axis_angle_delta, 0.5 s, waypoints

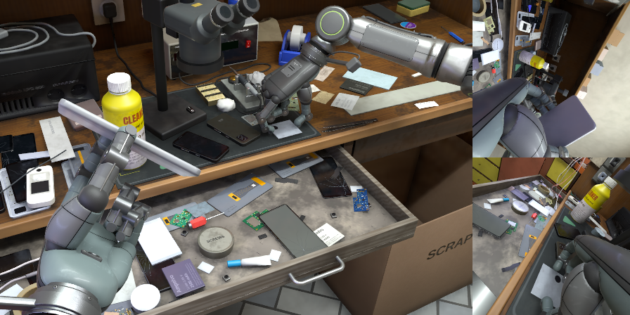R 592 -593 83, 0 0 -100, 71 70 0, 32, tips 18 22 132, 18 90 133, 8 52 79, -12 49 70, -26 49 64. L 627 -1 428, -15 -77 62, -54 59 60, 67, tips 18 -14 148, 28 -99 149, 7 -99 149, -12 -51 67, -26 -50 61. Camera 368 378 749, 26 -75 -60, -94 -34 2

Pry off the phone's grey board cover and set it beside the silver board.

right position: 0.0 0.0 -0.2; gripper: 1.7; thumb: 0.0 0.2 0.0; index: 0.0 -0.3 0.0; middle: 0.0 0.0 0.1; ring: 0.0 0.0 0.0; little: 0.0 0.0 0.0
left position: -0.1 0.0 0.0; rotation: 0.69 -0.12 0.72 0.7; gripper: 5.3; thumb: 0.4 -4.4 -1.1; index: -0.2 2.3 -0.4; middle: -0.1 2.4 -0.6; ring: 0.1 0.0 0.0; little: 0.0 0.0 0.0
